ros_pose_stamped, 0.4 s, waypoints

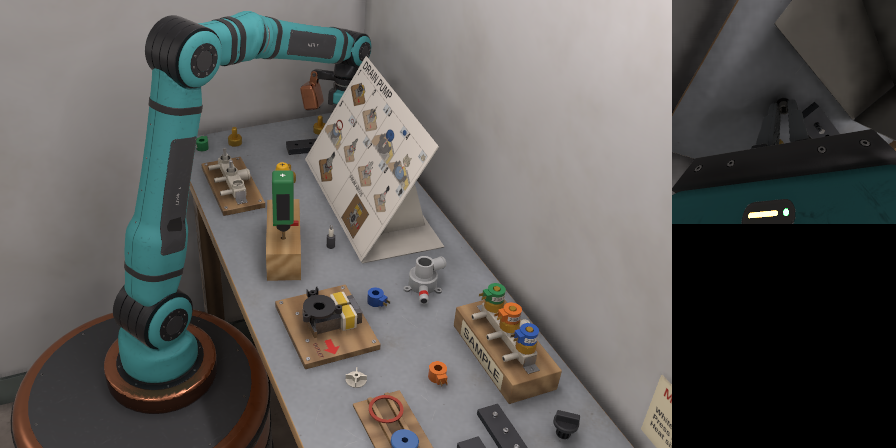R 703 3 22, -18 -10 -98, -86 -46 21, 13. Camera -685 -1194 1112, 60 53 -60, 67 -74 2
pose: {position: {x: 0.7034, y: 0.0028, z: 0.0221}, orientation: {x: 0.852, y: -0.512, z: -0.053, w: 0.089}}
gripper: {position: 0.0128}

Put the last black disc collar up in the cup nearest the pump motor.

pose: {position: {x: 0.6937, y: 0.0180, z: 0.0686}, orientation: {x: 0.878, y: -0.467, z: -0.037, w: 0.099}}
gripper: {position: 0.0003}
